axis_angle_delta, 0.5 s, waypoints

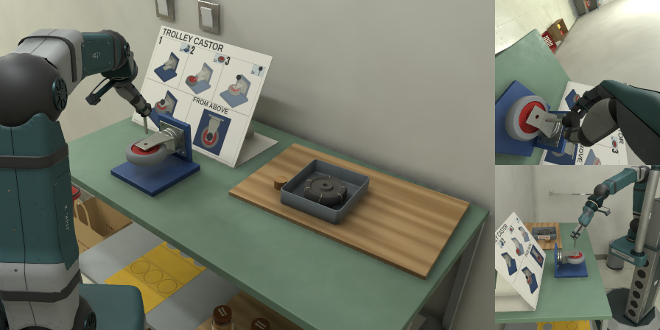R 70 573 1055, 41 29 -87, -55 84 2, 30, tips 15 24 124, 21 69 126, 4 69 125. Base. Camera 357 -485 1550, -3 85 -52, 100 4 1

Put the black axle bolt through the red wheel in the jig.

position: -0.5 0.3 -2.1; rotation: 0.19 0.72 0.67 0.6; gripper: 1.6; thumb: 0.2 2.1 -0.5; index: -0.1 -1.4 -0.4; middle: 0.0 -0.6 -0.2
base: 0.0 0.0 0.0
